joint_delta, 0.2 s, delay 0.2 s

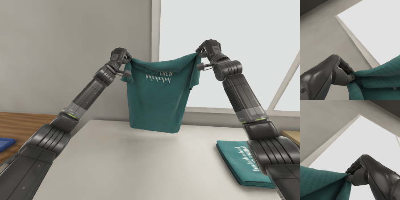R joints 83 20 -29 63 23 -18 18, 747 -204 1457, 96 21 -17, 16 4 99, 0, tips 16 39 125, 22 50 126, 4 49 125, -12 47 122, -28 49 109. L joints 84 27 -45 68 -2 -17 58, 745 189 1423, 96 -23 -18, -17 3 -98, 0, tips 15 -38 125, 21 -53 126, 4 -54 126, -13 -47 122, -28 -49 109. Torso joints 333. Base. Head 5 24. Camera 95 8 1458, 90 8 -42, 9 -100 0

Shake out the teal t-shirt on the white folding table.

R463412595403375606467500t504536482i497478490m501491495r500500500l500501500 L429350708368279605457499t504462481i498523490m500512494r500500500l500500500 B500500500 E500501
